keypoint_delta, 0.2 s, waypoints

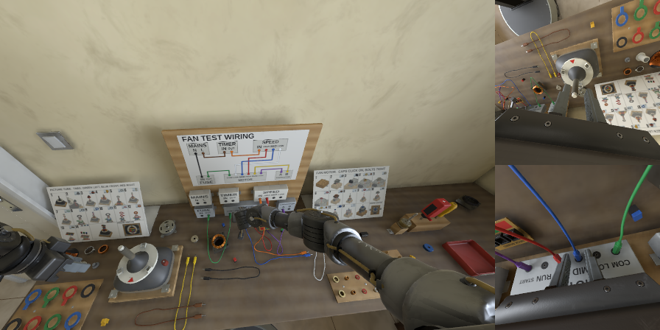R -23 798 486, -5 81 58, -100 0 -9, 28. L -468 512 157, 9 98 18, -91 1 41, 28. Base. Camera 864, 0 67 75, 100 0 0

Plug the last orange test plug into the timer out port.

R501494493 L500500499 B500500500
